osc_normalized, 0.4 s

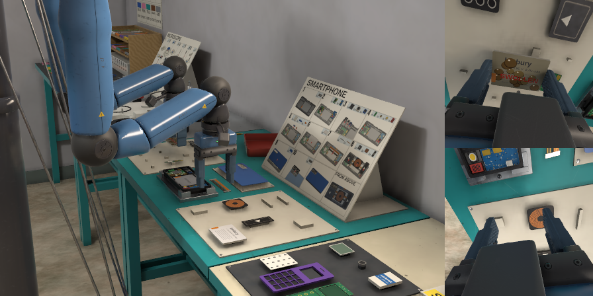R 371 -157 67, 0 0 -100, 100 0 0, 70. L 419 257 53, 0 -1 -100, 2 -100 1, 78. Base. Camera -170 -1396 585, 39 87 -31, 91 -41 0

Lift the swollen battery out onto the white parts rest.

[0.000, 0.000, 0.000, 0.000, 0.000, 0.000, -0.49, 0.084, 0.333, -0.190, 0.001, -0.004, -0.020, -0.62, 0.000, 0.000, 0.000]
